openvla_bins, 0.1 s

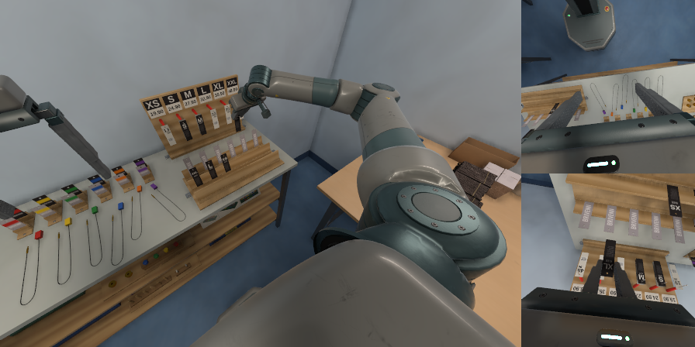R -103 -258 769, -40 9 91, -81 44 -39, 27. L -354 26 303, 0 66 75, -80 45 -39, 128. Base. Camera 620, 0 -66 -75

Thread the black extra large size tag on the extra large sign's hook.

125 127 137 128 128 128 50 128 128 128 128 128 128 255 128 128 128
